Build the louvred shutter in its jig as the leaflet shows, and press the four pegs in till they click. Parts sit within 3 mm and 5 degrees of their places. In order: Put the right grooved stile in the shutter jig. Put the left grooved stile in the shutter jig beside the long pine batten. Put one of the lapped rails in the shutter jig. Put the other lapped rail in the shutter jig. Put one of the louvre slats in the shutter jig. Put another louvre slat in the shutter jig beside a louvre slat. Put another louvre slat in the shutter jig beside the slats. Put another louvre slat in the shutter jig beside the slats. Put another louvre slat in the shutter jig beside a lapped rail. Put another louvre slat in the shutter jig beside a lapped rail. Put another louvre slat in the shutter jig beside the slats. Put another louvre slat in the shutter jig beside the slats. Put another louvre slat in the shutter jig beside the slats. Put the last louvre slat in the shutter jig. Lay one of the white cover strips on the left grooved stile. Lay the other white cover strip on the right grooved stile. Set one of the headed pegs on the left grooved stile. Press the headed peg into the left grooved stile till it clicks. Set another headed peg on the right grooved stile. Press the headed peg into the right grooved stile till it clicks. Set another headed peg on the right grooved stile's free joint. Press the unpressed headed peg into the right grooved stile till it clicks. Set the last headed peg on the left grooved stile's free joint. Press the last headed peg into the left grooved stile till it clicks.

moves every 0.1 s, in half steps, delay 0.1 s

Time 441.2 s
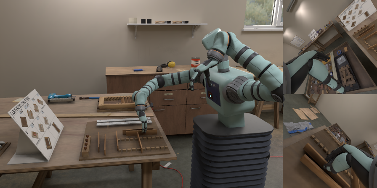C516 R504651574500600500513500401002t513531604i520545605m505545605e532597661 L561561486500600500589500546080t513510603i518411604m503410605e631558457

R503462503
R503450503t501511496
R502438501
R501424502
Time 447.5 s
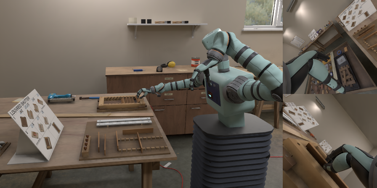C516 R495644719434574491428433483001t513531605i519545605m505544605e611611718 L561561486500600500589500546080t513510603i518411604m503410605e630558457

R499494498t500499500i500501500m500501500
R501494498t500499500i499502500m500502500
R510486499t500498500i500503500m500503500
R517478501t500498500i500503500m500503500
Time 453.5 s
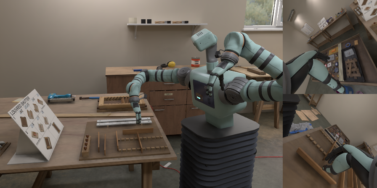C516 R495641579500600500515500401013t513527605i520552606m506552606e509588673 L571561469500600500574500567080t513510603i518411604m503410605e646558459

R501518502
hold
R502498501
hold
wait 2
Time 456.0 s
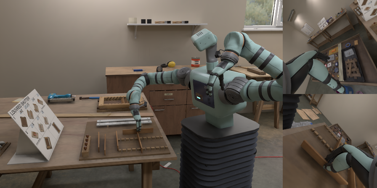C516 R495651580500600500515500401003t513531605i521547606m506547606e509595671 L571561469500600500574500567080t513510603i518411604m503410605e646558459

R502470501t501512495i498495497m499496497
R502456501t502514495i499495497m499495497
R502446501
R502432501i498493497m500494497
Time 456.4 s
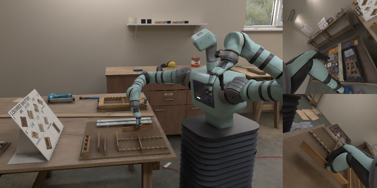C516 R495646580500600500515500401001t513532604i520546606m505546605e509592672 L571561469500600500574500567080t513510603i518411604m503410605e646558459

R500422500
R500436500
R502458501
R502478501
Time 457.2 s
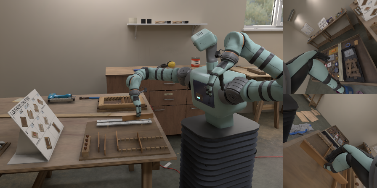C516 R495629580500600500515500401001t513532604i520546605m506546605e508584673 L571561469500600500574500567080t513510603i518411604m503410605e646558459

R459498555492520500500
R440496577488528501500
R428498593485532500500
R422498601485536500500
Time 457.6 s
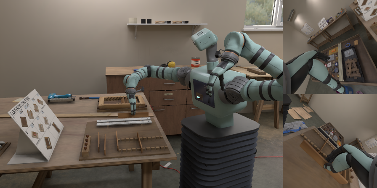C516 R486629591500600494501494400001t513532604i520546605m506546605e515581682 L571561469500600500574500567080t513510603i518411604m503410605e646558459

R423500602484538500500
R426500606484538502500
R431498609485538504500
R435498611485538506500
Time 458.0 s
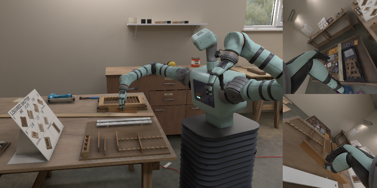C516 R468629613496598482473481405001t513532604i520546605m506546605e526578693 L571561469500600500574500567080t513510603i518411604m503410605e646558459

R440498612483540507500
R444498613484540509500
R451498615486542510500
R456498618486542510500
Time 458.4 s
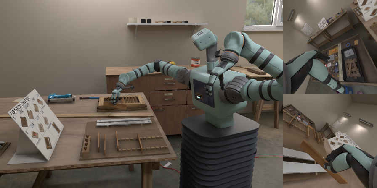C516 R454629638484595472448468421001t513532604i520546605m506546605e534575699 L571561469500600500574500567080t513510603i518411604m503410605e646558459

R463500620487542512500
R467500621487542514500
R474500622488542516500
R480500622488544516500
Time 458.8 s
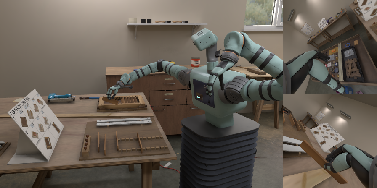C516 R444629665467590470429456445001t513532604i520546605m506546605e541575703 L571561469500600500574500567080t513510603i518411604m503410605e646558459

R489500624490544517500
R493500624493544519500
R496502621493544519500
R501506614493540519500
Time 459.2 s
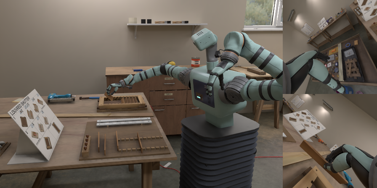C516 R439629693447582478422443473001t513532604i520546605m506546605e549584707 L571561469500600500574500567080t513510603i518411604m503410605e646558459

R501522587496530514500
R501540556496522509500
R501544525
R501536504499504502500t501512496i499494498
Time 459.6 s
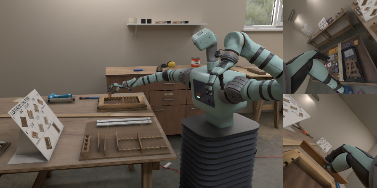C516 R439634714436576489424435494001t513532604i520546605m506546605e553597707 L571561469500600500574500567080t513510603i518411604m503410605e646558459

R501518498
hold
hold
hold
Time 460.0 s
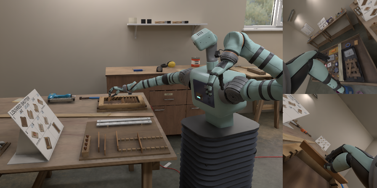C516 R439639715435575490425434496001t513532604i520546606m506546605e553603706 L571561469500600500574500567080t513510603i518411604m503410605e646558459

hold
hold
R501496498
R503494497
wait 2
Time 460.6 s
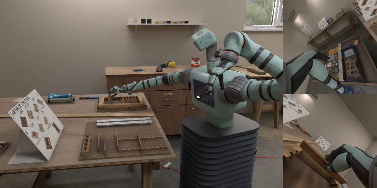C516 R439639714435575489425434496001t513532604i520546606m506546605e553603706 L571561469500600500574500567080t513510603i518411604m503410605e646558459

R502496499
hold
R500500500
R498506501498500501500
R498510499
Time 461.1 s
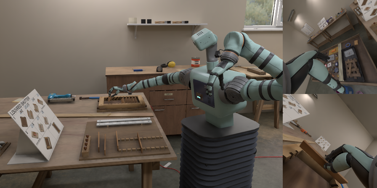C516 R439639714435575489425434496001t513532604i520546606m506546605e553603706 L571561469500600500574500567080t513510603i518411604m503410605e646558459

R498512499
R501508502
R501502504
R501498504502498501500
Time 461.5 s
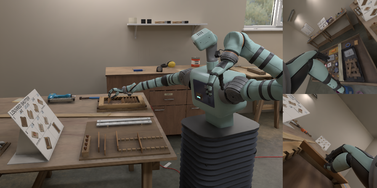C516 R438642715435575489425434497001t513532604i520546606m506546605e551605705 L571561469500600500574500567080t513510603i518411604m503410605e646558459

R502500501504498501500
R504502499504500501500
R503502497504502501500
R499504498504500501500
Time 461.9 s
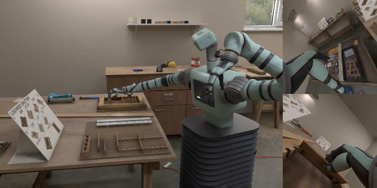C516 R438643715434575490425434494001t513532604i520546606m506546605e551606704 L571561469500600500574500567080t513510603i518411604m503410605e646558459

R495506497
R491508496
R489512497
R487516497
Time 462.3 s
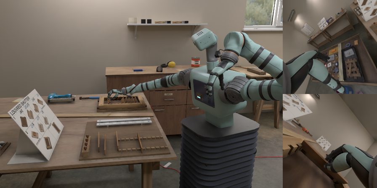C516 R436645714434575491426434493001t513532604i520546606m506546605e549608703 L571561469500600500574500567080t513510603i518411604m503410605e646558459

R487516497
R491510498
R498502499
hold
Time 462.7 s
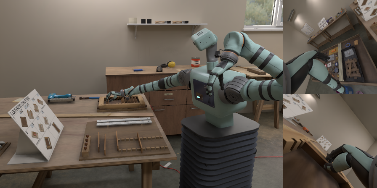C516 R433649714434575491426434493001t513532604i520546606m506546605e545611700 L571561469500600500574500567080t513510603i518411604m503410605e646558459

R502496499
hold
hold
Rt501506498i499497499m499497499
Rt499500500i500499500m500499500
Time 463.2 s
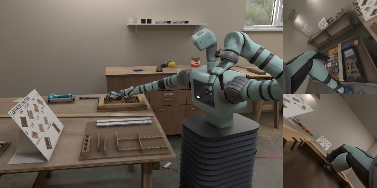C516 R433650714434575491426434493001t513532604i520546606m506546605e544611700 L571561469500600500574500567080t513510603i518411604m503410605e646558459

Rt500499500i500501500m500501500
Rt500499500i500502500m500502500
Rt500498500i500503500m500503500
Rt500498500i500503500m500503500
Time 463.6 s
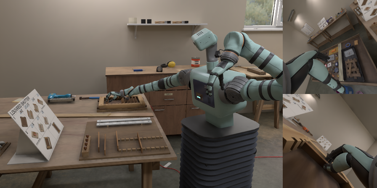C516 R433650714434575491426434493005t512530605i520547606m506548606e544611700 L571561469500600500574500567080t513510603i518411604m503410605e646558459

Rt500496500i500505500m500504500
hold
hold
hold
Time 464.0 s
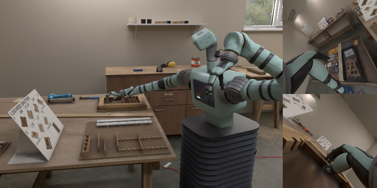C516 R433650714434575491426434493013t512527605i520552606m506552606e544611700 L571561469500600500574500567080t513510603i518411604m503410605e646558459

R508490500
R517480501
R521462502
R519442503
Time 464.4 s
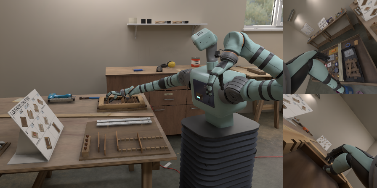C516 R434648714434575492425434493014t512526605i520553606m506553606e547609701 L571561469500600500574500567080t513510603i518411604m503410605e646558459

R513424486
R507412459499500496500
R506428424500500492500
R506464388503498487500
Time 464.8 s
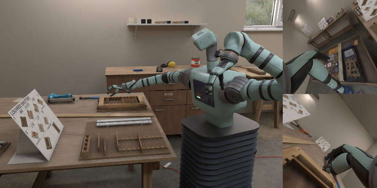C516 R437635712435575492425434494014t512526605i520553606m506553606e553597707 L571561469500600500574500567080t513510603i518411604m503410605e646558459

R508488371502498485500
R511496366502498485500e471446493
R513496368501498483500
R516494371501498483500
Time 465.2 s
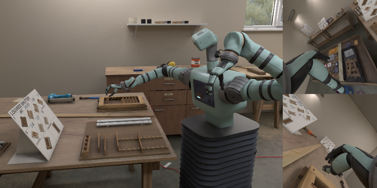C516 R438629684443582493418443492014t512526605i520553606m506553606e550585707 L571561469500600500574500567080t513510603i518411604m503410605e646557459

R523494373502498485500
R527494374502500485500
R532494375501500483500
R534494374501498483500
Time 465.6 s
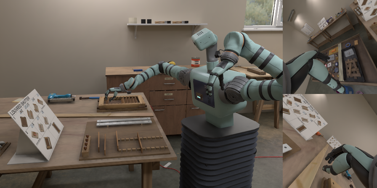C516 R442629659452588494413452492014t512526605i520553606m506553606e540579703 L571561469500600500574500567080t513510603i518411604m503410605e646557459

R536494374502496485500
R540494375502498485500
R545496378502498485500
R549496378502498485500
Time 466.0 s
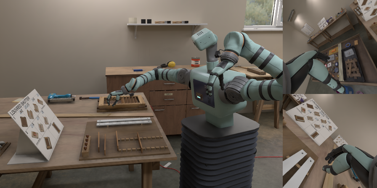C516 R451629627465593495407465490014t512526605i520553606m506553606e529592695 L571561469500600500574500567080t513510603i518411604m503410605e646557459

R552496380502500485500e433548415
R555494383502500485500
R559494384502498485500
R562496385502498485500
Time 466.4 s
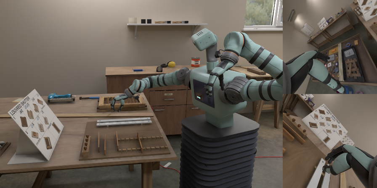C516 R461629603474597496404474489014t512526605i520553606m506553606e514604676 L571561469500600500574500567080t513510603i518411604m503410605e646558459

R565496389503500487500
R568496392503500487500
R569496391502498485500
R572496393502498485500
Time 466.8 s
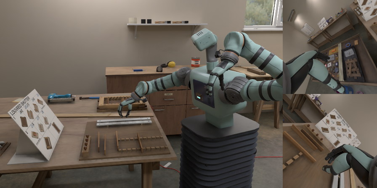C516 R477629574487599498402486488014t512526605i520553606m506553606e505609650 L571561469500600500574500567080t513510603i518411604m503410605e646558459

R572502399501500487500
R569514404501500487500
R556532424501498489500e503486422
R535556455e510510460
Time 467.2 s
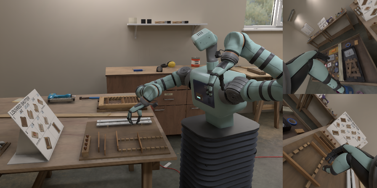C516 R493631551497600500401497488014t512526605i520553606m506553606e503606625 L571561469500600500574500567080t513510603i518411604m503410605e646558459

R517562481499500496500e517536485
R506550498
R501530504
R501510504
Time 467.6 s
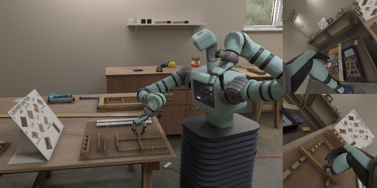C516 R498643544500600501401500487014t512526605i520553606m506553606e505610620 L571561469500600500574500567080t513510603i518411604m503410605e646558459

R501500502498500501500
R501498502
hold
R501504504t500501500i500499500
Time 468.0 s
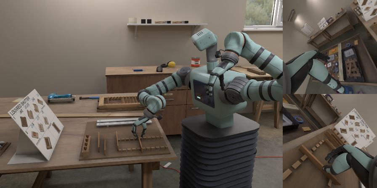C516 R498645544500600500401500487014t512526605i520553606m506553606e506612620 L571561469500600500574500567080t513510603i518411604m503410605e646558459

R501516504
R501524502
R501526502
R501520502
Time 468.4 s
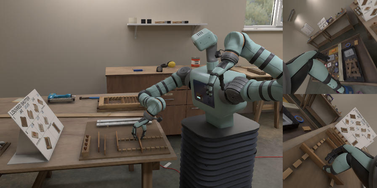C516 R498648544500600500401500487013t512527605i520552606m506553606e507614620 L571561469500600500574500567080t513510603i518411604m503410605e646558459

R501508502
hold
R501496504
hold
Rt500506500i500493500m500494500
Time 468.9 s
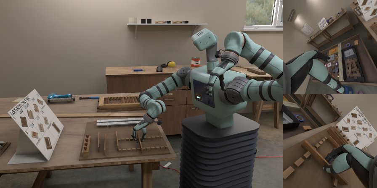C516 R498651544500600500401500487013t512527605i520552606m506553606e507615621 L571561469500600500574500567080t513510603i518411604m503410605e646558459

hold
Rt500506500i499492500m500494500
Rm500494499
R501490502t501504499i499496499m499498499
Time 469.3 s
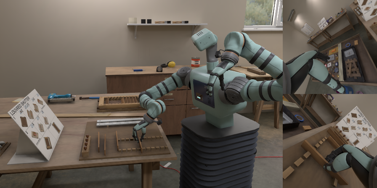C516 R497651544500600500401500487004t512531605i521547607m506547606e507615621 L571561469500600500574500567080t513510603i518411604m503410605e646558459

R501478502t501510497i499495498m499497498
R502462501t502515494i498493497m499496497
R502448501m500495497
R501436504t502513495
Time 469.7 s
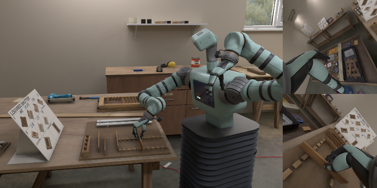C516 R498646544500600500401500487001t512532605i520545606m505547605e506613620 L571561469500600500574500567080t513510603i518411604m503410605e646558459

R501424502
R502428501m499494497
R501446502
R501466502e491464496
